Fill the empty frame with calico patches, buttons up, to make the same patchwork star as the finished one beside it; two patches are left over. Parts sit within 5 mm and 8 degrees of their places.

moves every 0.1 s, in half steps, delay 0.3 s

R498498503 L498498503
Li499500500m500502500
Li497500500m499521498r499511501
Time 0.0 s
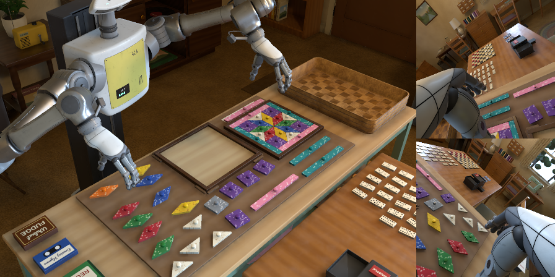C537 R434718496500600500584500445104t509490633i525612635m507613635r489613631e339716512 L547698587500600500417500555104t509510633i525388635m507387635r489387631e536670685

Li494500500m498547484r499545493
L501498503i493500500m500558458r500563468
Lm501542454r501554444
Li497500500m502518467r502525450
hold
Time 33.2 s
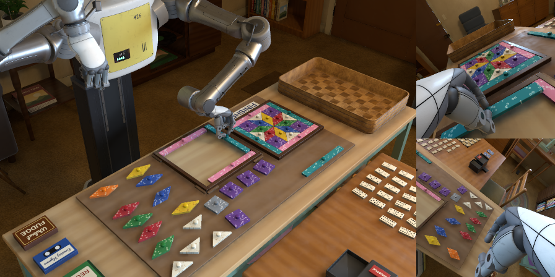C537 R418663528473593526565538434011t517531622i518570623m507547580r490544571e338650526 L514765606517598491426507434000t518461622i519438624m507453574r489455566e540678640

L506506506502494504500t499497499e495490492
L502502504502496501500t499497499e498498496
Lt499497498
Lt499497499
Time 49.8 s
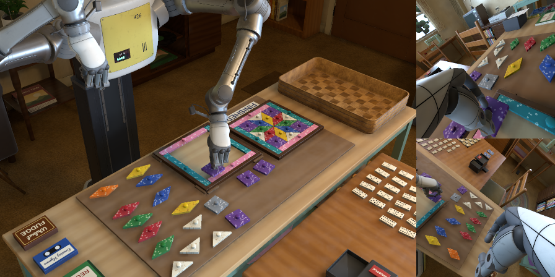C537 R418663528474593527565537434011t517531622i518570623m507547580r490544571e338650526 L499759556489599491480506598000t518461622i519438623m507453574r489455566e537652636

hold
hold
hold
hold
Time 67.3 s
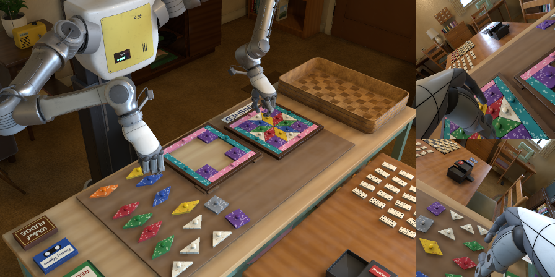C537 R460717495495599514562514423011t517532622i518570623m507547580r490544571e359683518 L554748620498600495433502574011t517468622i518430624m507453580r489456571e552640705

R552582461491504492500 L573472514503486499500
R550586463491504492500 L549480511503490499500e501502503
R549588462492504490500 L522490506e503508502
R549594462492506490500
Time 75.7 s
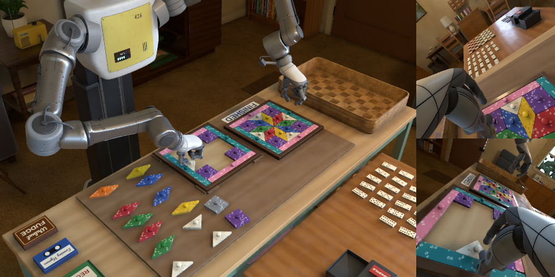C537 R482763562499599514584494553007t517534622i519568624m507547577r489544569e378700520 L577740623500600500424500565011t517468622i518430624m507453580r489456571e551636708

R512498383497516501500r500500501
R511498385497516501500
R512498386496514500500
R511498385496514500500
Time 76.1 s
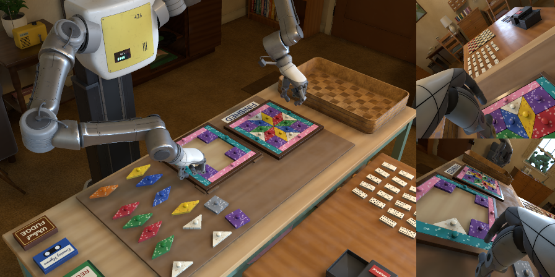C537 R483762542500599513589494545010t517532623i518570624m507547580r489544571e376697519 L577741623500600500424500565011t517468622i518430624m507453580r489456571e551636708

R512498386496516500500e528496500
R509498391496516500500m500500501e533492499
R510500401496516500500
R506512424497514501500
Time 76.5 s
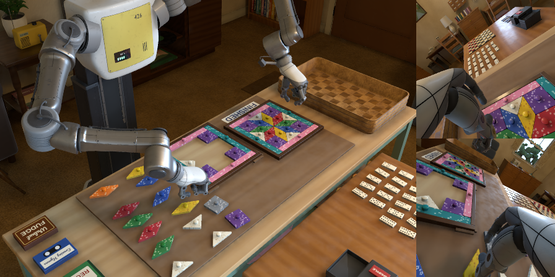C537 R486762518501599512593495536010t517532623i518570624m507547580r489544571e379695519 L577740623500600500424500565011t517468622i518430624m507453580r489456571e551636708

R504524451497510501500
R502518478498506499500
R500506493
hold
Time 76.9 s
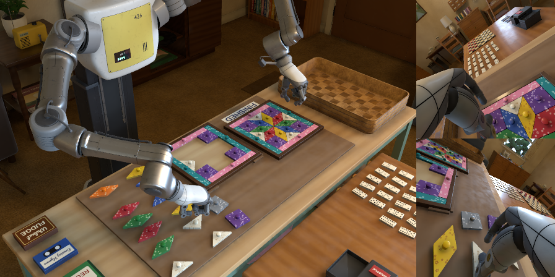C537 R488764500502599510596496526010t517532623i518570624m507547580r489544571e384695519 L577741623500600500424500565011t517468622i518430624m507453580r489456571e551636708

hold
R496510502497500501500t501502500i500497500
R496520502t501506500i500494500
R498520503
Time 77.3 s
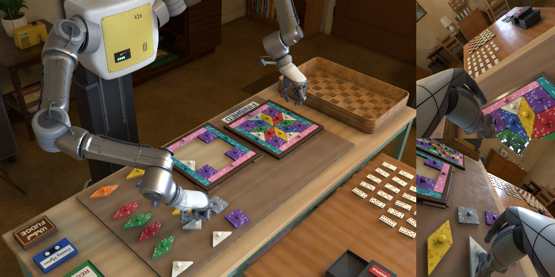C537 R488766498502600510597495525010t517532623i518570624m507547580r489544571e386696520 L577740623500600500424500565011t517468622i518430624m507453580r489456571e551636709

R499510502t501506500i501494500
R499504502t501506500i501494500
Rt501506500i501494500
Rt500502499i500497498m500500499
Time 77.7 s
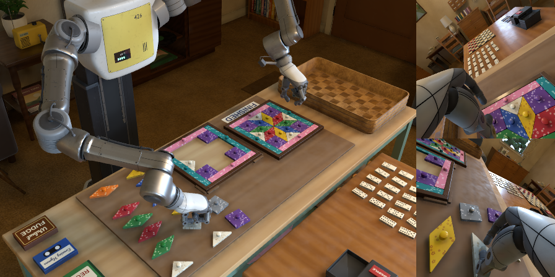C537 R488770498502600509597496525002t517537623i519564624m507547580r489544571e386698520 L577741623500600500424500565011t517468622i518430624m507453580r489456571e551636708

Rt500503498i500496497m500500497r500500498
Rr500500497
Ri500497499m500500497r500500497
R497498501m500500497r500500497
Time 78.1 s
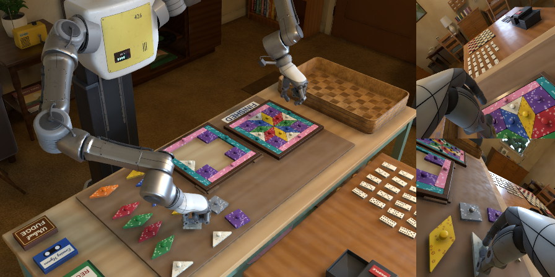C537 R488770498502600508597496525000t518538623i519562624m507547579r489544571e386698520 L577740623500600500424500565011t517468622i518430624m507453580r489456571e551636708

R497496501
R497488501m500501497r500501498
R498476503
R497464521t500504499
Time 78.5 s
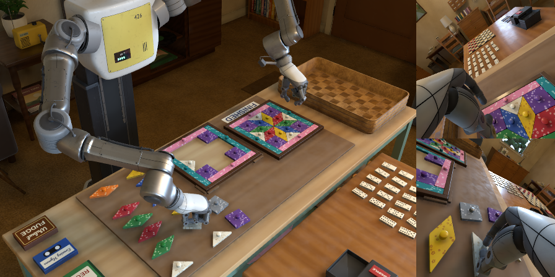C537 R488770498502600508597496525000t518539622i519562624m507547575r489544567e386698520 L577740623500600500424500565011t517468622i518430624m507453580r489456571e551636708

R497456545
R492458575
R491466600503500499500t500503499i501497498e469480493
R489482615
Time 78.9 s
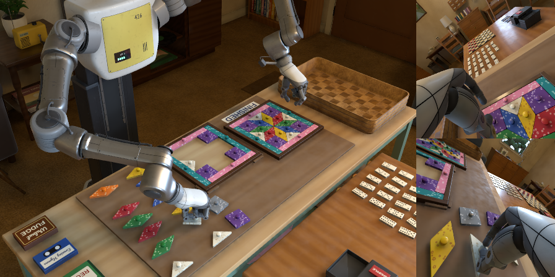C537 R488764502502600508597496525000t518540622i519561624m507548573r489545566e383695519 L577741623500600500424500565011t517468622i518430624m507453580r489456571e551636709

R490492613
R490500613504500500500
R490500613
R489500615
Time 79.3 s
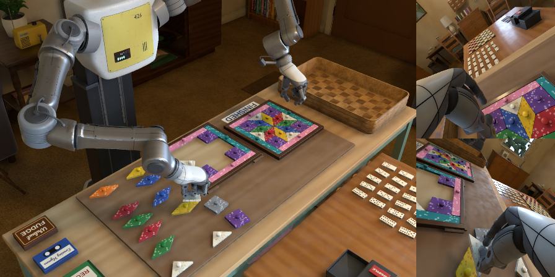C537 R486759523502600509597496525000t518540622i519562624m507548573r489545566e376692518 L577740623500600500424500565011t517468622i518430624m507453580r489456571e551636708

R489500615503498499500
R490500613
R490500613504500498500
R490500613
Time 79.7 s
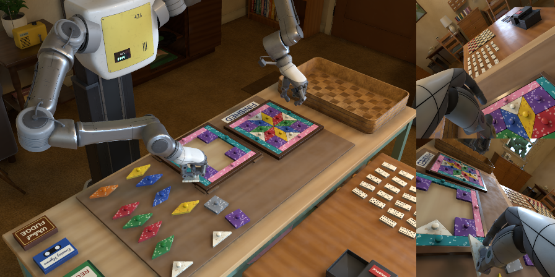C537 R485759546502599510597495525000t518540622i519562624m507548573r489545566e374698520 L577740623500600500424500565011t517468622i518430624m507453580r489456571e551636708

R489498612503500499500
R490498613
R490500613504500500500
R491500609
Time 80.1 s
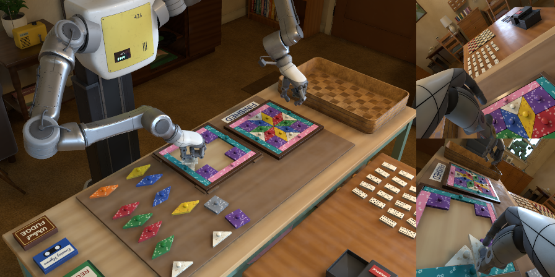C537 R484759566503599512597494525000t518540622i519562624m507548573r489545566e375706523 L577740623500600500424500565011t517468622i518430624m507453580r489456571e551636708

R490502599503498499500
R491510576503498499500
R493520550
R496516526
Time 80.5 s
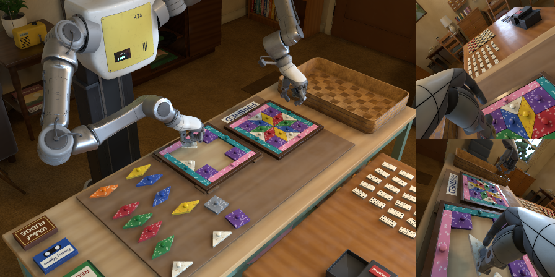C537 R483759589503599514597494524000t518540622i519562624m507548573r489545566e381718529 L577741623500600500424500565011t517468622i518430624m507453580r489456571e551636708

hold
hold
hold
hold
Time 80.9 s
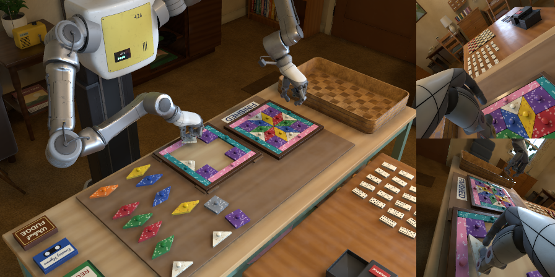C537 R482762598503599515597493525000t518540622i519562624m507548573r489545566e384726534 L577741623500600500424500565011t517468622i518430624m507453580r489456571e551636708

R496504500500508500500
R496508500501516498500
R496510500501522498500
R496510500499520497500
R496516500499512497500
R497520501
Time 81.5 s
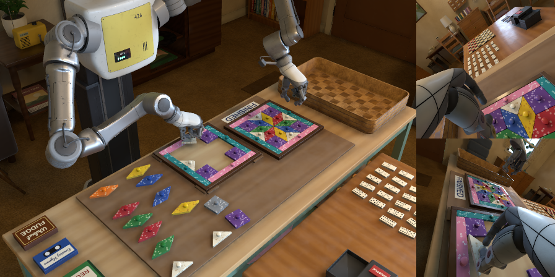C537 R482763598504599515598493520000t518540622i519562624m507548573r489545566e383728536 L577741623500600500424500565011t517468622i518430624m507453580r489456571e551636708

R496516502500502500500
R495510504
hold
hold
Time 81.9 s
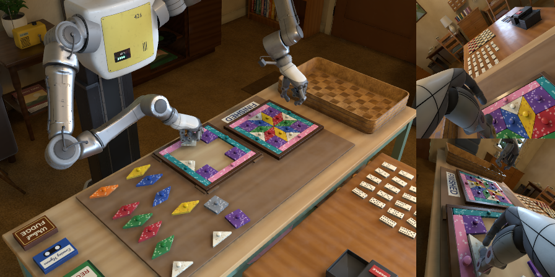C537 R482766598507599515599492510000t518540622i519562624m507548573r489545566e380734540 L577740623500600500424500565011t517468622i518430624m507453580r489456571e551636708

hold
Ri500498499
R496498500t500501500i500499500
Rt500499500i500501500
R497494501
R499484497t500498500i500501500e510486487
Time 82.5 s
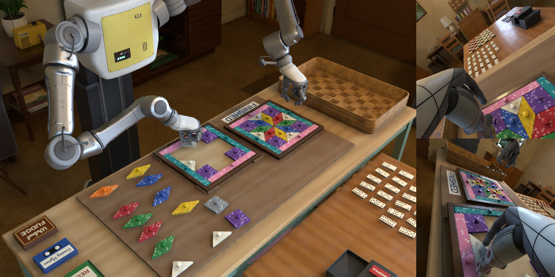C537 R482768598506599515599492510000t518540622i519562624m507548573r489545566e380735541 L577741623500600500424500565011t517468622i518430624m507453580r489456571e551636708

R502472489500502500500t500497500i500503500m500500502r500500501
R505472468500510500500t499494500i499506500m500499504r500499503
R510478445498518499500t499494500i499507500m500499505r500499504
R515488418497526501500m500500504r500499504
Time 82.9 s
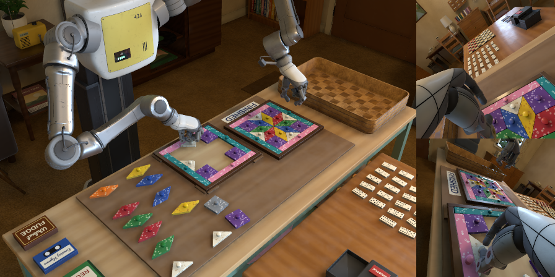C537 R481766598506599514599492510000t518539622i519562624m507548573r489545566e380734540 L577741623500600500424500565011t517468622i518430624m507453580r489456571e551636708

R519494399499530502500
R522498390499534502500t500499500m500500502
R522498390497534501500
R522498390497534501500
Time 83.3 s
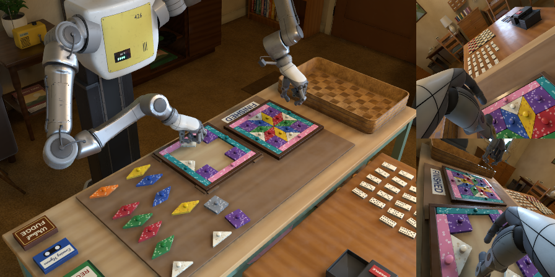C537 R484762588508599513600493499009t517533622i518569624m507547578r489544570e379730537 L577741623500600500424500565011t517468622i518430624m507453580r489456571e551636708

R522498390498534499500e501486491
R522498390497536501500e505488491
R522498390497536501500e513490494
R524498391497534501500e519492495
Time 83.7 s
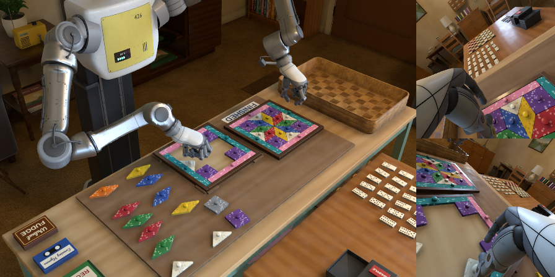C537 R488762565509599511597494476010t517532622i518570624m507547580r489543571e377727535 L577741623500600500424500565011t517468622i518430624m507453580r489456571e551636708

R525498389497534501500e524492496
R524498391497536501500e530492497
R522498390497536501500e534490497
R522498390497534501500e539490498
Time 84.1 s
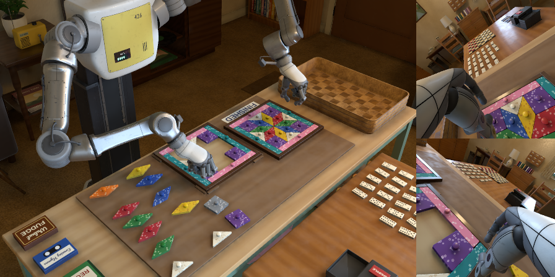C537 R493762542510599508588495453010t517532622i518570624m507547580r489543571e378725533 L577741623500600500424500565011t517468622i518430624m507453580r489456571e551636708

R525498389497534501500e545490499
R524498391497534501500e552488499
R524498391497536501500e557486502
R522498397497534501500e563484503
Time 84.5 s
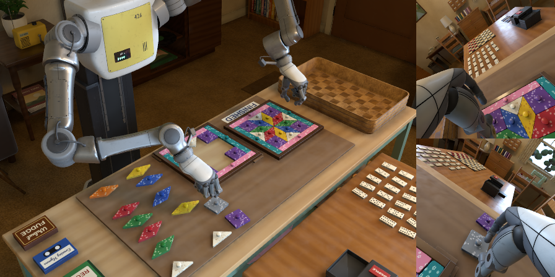C537 R498762519510599505574496433010t517532622i518570624m507547580r489543571e384723532 L577741623500600500424500565011t517468622i518430624m507453580r489456571e551636708

R522498406496534502500e566482507
R517512429496528502500
R512524453497522501500
R504520477498514499500
